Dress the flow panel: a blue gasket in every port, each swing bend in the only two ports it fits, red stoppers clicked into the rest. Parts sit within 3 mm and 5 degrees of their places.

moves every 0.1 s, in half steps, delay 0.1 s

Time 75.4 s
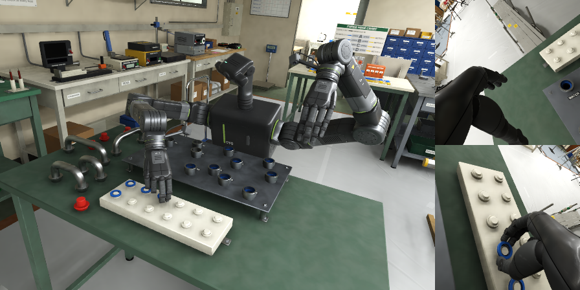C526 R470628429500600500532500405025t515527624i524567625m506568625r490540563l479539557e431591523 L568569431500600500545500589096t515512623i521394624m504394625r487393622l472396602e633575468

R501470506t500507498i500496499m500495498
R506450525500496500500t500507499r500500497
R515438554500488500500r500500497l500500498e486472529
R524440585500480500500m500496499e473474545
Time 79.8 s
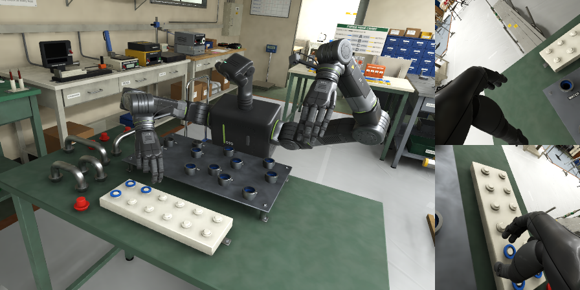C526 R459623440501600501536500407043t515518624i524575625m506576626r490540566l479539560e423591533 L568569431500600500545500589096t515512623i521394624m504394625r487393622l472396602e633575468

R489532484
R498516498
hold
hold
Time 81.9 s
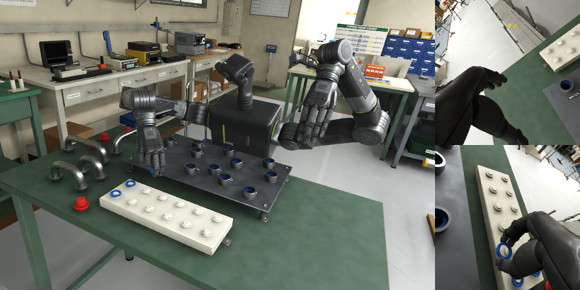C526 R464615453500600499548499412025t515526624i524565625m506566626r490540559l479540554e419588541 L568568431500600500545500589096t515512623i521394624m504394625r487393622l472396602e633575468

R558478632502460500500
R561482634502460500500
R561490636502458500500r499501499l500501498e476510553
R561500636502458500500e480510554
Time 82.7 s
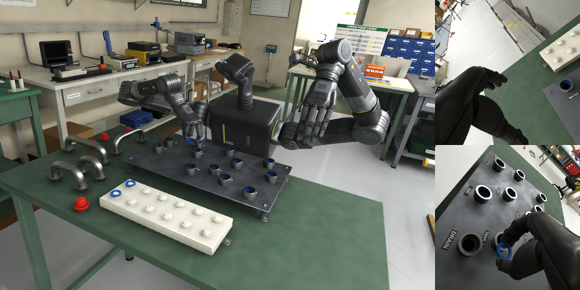C526 R488614504500600499586500449025t515526624i524565625m506566626r490543556l478541551e411592563 L568569431500600500545500589096t515512623i521394624m504394625r487393622l472396602e633575468

R526520557502484500500e494510515
R515516530e497506509
hold
R501502504
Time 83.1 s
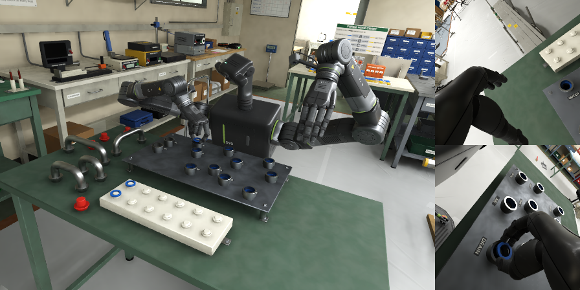C526 R491617511500600500589500455025t515526624i524565625m506566626r490543556l478541551e411593565 L568569431500600500545500589096t515512623i521394624m504394625r487393622l472396602e633575468

hold
hold
R500498502
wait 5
R502498502
hold
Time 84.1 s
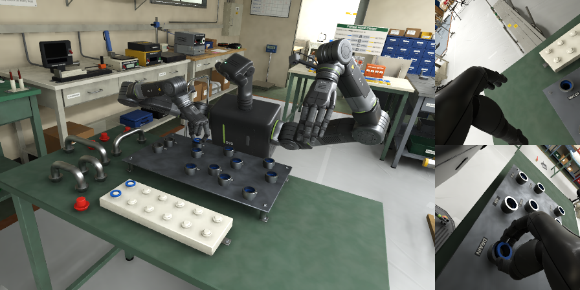C526 R491617511500600500589500455025t515526624i524565625m506566626r490543556l478541551e411593565 L568569431500600500545500589096t515512623i521394624m504394625r487393622l472396602e633575468

hold
hold
R498500502500496500500t500511498i500495499m500494498
Rt500504499i500498499m500498499
R500498502500496500500t500499500i500501500m500501500
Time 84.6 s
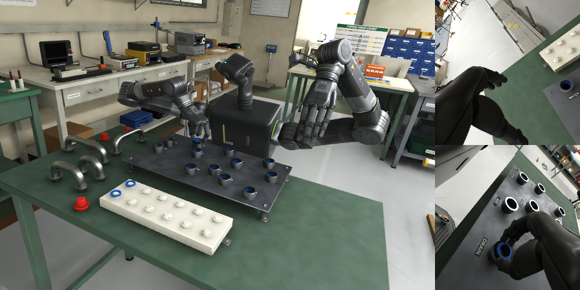C526 R491617511500600500590500457025t515526624i524565625m507566626r490543556l478541551e411593565 L568569431500600500545500589096t515512623i521394624m504394625r487393622l472396602e633575468

R500498502t500499500i499502500m500501500
Rt500499500i500502500m500502500
Rt500498500i500503500m500502500
R500492502t500495500i500506500m500507500r500499501l500499501
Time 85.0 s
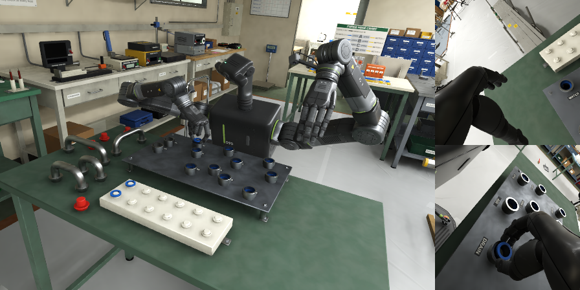C526 R491617511500600500590500457030t515524624i524568625m507569626r490543556l478541551e411593564 L568569431500600500545500589096t515512623i521394624m504394625r487393622l472396602e633575468

R498484500t500493500i500508500m500508500r500499502l501498503
R492478487500502500500t500495500r500498506l500498505
R479478471500506500500t500498500m500502499r500499504
R459480438500512500500r500497504l500500502
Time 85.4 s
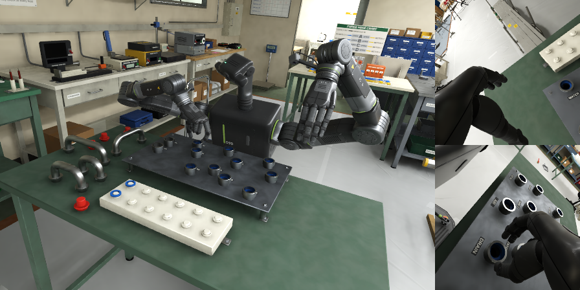C526 R489614508500600500590500456043t515518624i524576625m507576626r490541561l478539555e411592563 L568569431500600500545500589096t515512623i521394624m504394625r487393622l472396602e633575468

R439486411500516500500r500498503l500501503e504500475
R425490389500520500500r500499503e507498468
R420494383500522500500
R420498381498524500500r500501502l501500501
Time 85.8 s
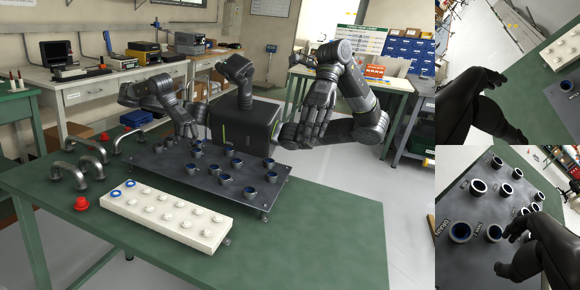C526 R476612488501600501584500445043t515518624i524576625m507576625r490539564l478540558e412592557 L568569431500600500545500589096t515512623i521394624m504394625r487393622l472396602e633575468

R419504379498524500500e516500447
R419508379498524502500l501499501
R420514381498524502500r500501501
R420520383498524502500
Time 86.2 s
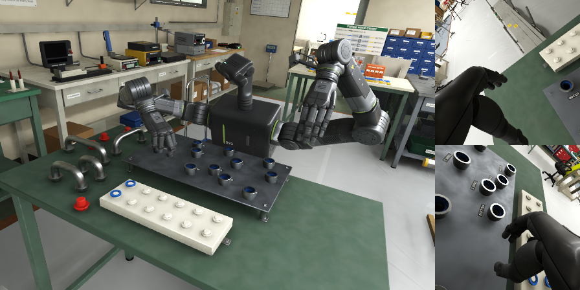C526 R459614464501600501573500432043t515518624i524576625m507576625r490540565l479539559e416593546 L568569431500600500545500589096t515512623i521394624m504394625r487393622l472396602e633575468

R422526383498522500500r500500501e533506428
R422530383498522500500e540502424
R422534385498522502500e550506421
R431538398498522502500e553510418
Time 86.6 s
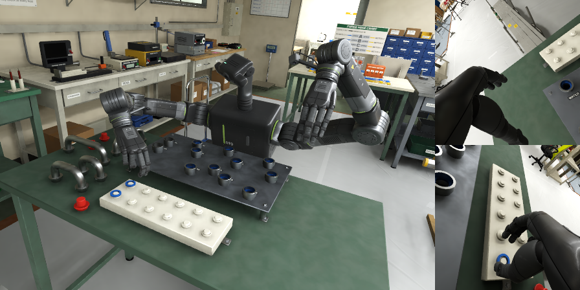C526 R444620441501600501562500422043t515518624i524576625m507576625r490540566l479539559e423594531 L568569431500600500545500589096t515512623i521394624m504394625r487393622l472396602e633575468

R446540418498518502500
R465538449
R484532476
R495518493498502500500
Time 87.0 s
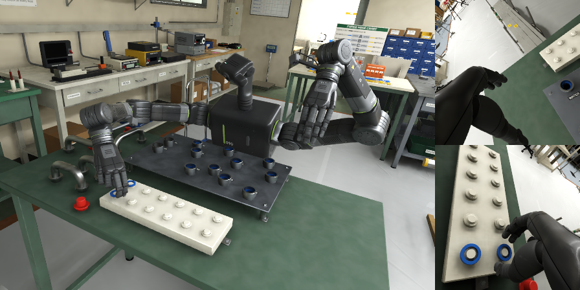C526 R436628429500600501556501417043t515518624i524576625m507576625r490540566l479539559e430597521 L568569431500600500545500589096t515512623i521394624m504394625r487393622l472396602e633575468

R498506500
hold
hold
hold
Rt500506500i500495500m500495500
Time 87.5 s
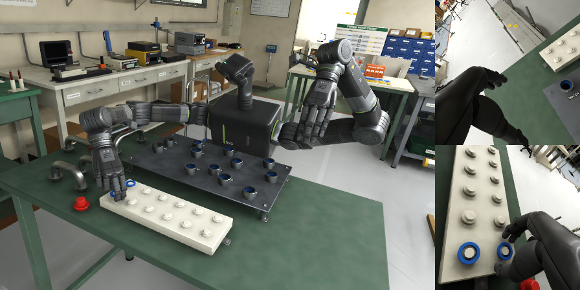C526 R436629428500600500555500417043t515518624i524576625m507576625r490540566l479539559e430598521 L568569431500600500545500589096t515512623i521394624m504394625r487393622l472396602e633575468

Rt500511500i500489500m500489500
Rt500512500i500488500m500489500
Rt500501500i500499500m499500500
Rt500505498i499500499m500499499r500500499
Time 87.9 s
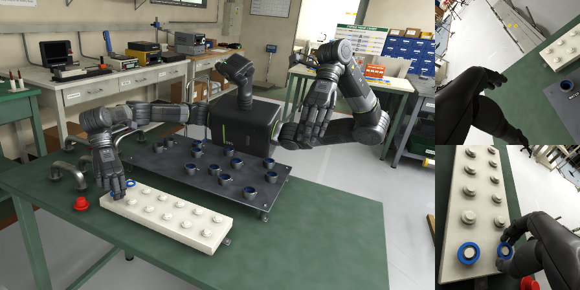C526 R436629428500600500555500417027t515525625i524567626m506568626r490540566l479539559e430598521 L568569431500600500545500589096t515512623i521394624m504394625r487393622l472396602e633575468

Rt501511497i499498499m500497498r500500497l500500497
R501488504t501507498i499498499m500497499
R501468508t500504499r500500497
R507452529498498500500t500505499i500497499m500496499r500500497l501501498
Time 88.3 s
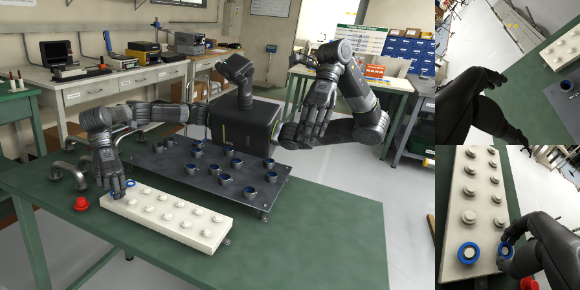C526 R436626429500600500555500417027t515527624i523568625m506569625r490540563l479539557e430597521 L568569431500600500545500589096t515512623i521394624m504394625r487393622l472396602e633575468

R517450564498494500500t500507499l501501498
R524458597500490500500r500500497l501501498e442490578
R527470613500488500500t500509498i499496499m500495498r500500497l500500498e440492593
R530482619502486498500t501510497i499495499m500494498l500500498e447500594
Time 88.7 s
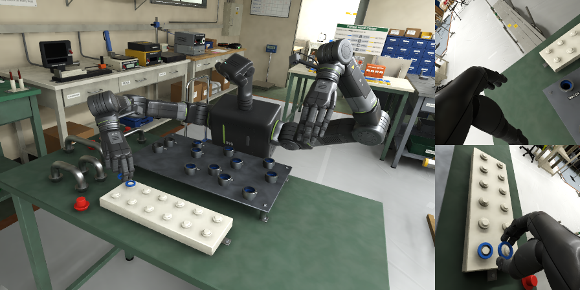C526 R440618444499600499560500420026t515527624i524568625m506569625r491540560l479540554e420594536 L568569431500600500545500589096t515512623i521394624m504394625r487393622l472396602e633575468

R532488620502486498500t501511497i499494499m499493498r500501497l500500498e454508591
R532490618502486498500t501512497l500501498e462510589
R532490620500486500500e468512588
R532490618500486500500m500493498r499501499e474512587
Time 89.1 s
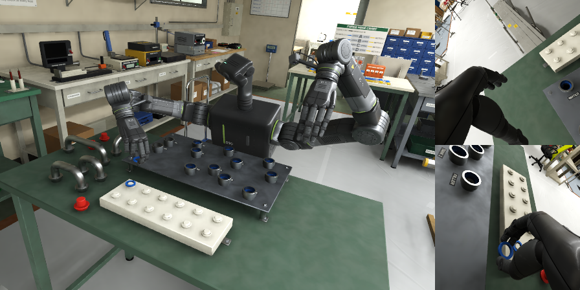C526 R446616468500600499567500426025t515527624i523567625m506568625r491541557l479541552e412596554 L568569431500600500545500589096t515512623i521394624m504394625r487393622l472396602e633575468

R532490618502486500500l500501499e480510586
R529494615502488498500
R528496607502488498500r500501499
R522502586502490500500
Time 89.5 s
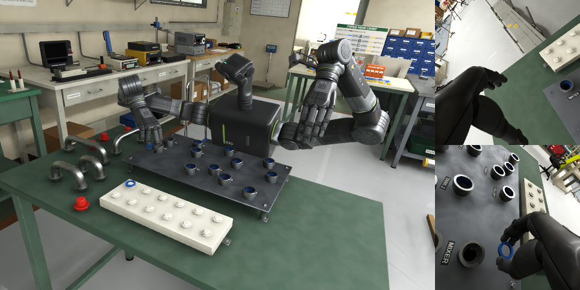C526 R452615490500600499573499432025t515527624i523567625m506568625r490541556l478542551e409598572 L568569431500600500545500589096t515512623i521394624m504394625r487393622l472396602e633575468

R515510556502494500500
R509512529
R504506512t500507498i500497499m500495498r500501500
hold
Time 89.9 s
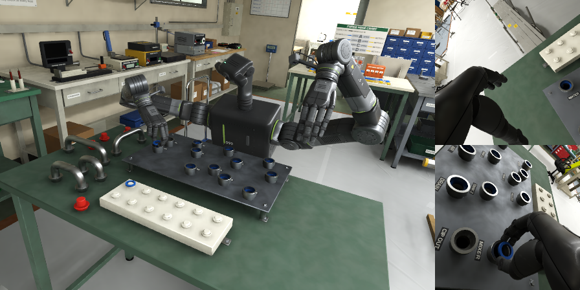C526 R454617498500600500575500434025t515527624i524567625m506568625r490542556l478542551e408600577 L567569431500600500545500589096t515512623i521394624m504394625r487393622l472396602e633575468

R502498502
Rt500508498m500496499
hold
hold
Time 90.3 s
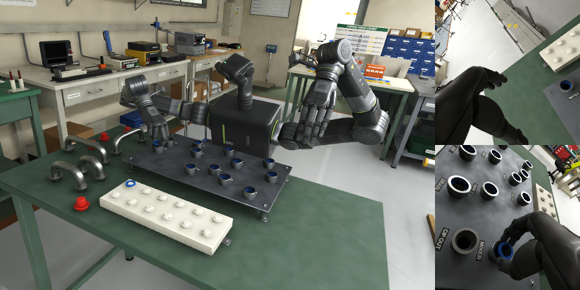C526 R454617498500600500575500434026t515527624i524566625m506568625r490543556l478542551e408600577 L567569431500600500545500589096t515512623i521394624m504394625r487393622l472396602e633575468

R501498504500496500500t500504499i500499500m500498499
Rt501500500i500499500m500499500
R503496504500496500500t500499500i500501500m500501500
Rt500498500i500502500m500502500
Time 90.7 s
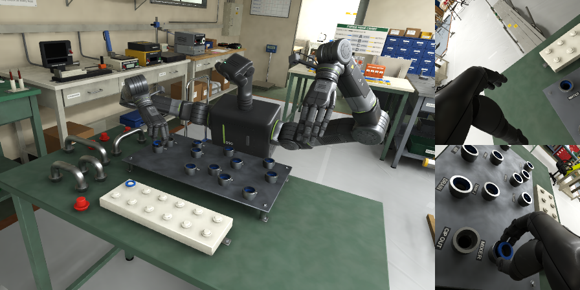C526 R454617498500600500576500435028t515525624i524567625m506569625r490543556l478542551e408600577 L567569431500600500545500589096t515512623i521394624m504394625r487393622l472396602e633575468

Rt500498500i500503500m500502500
R500498502t500497500i500503500m500503500
R500492502t500495500i500505500m500505500r500499502l500499503
R500486500t500495500i500505500r500498506
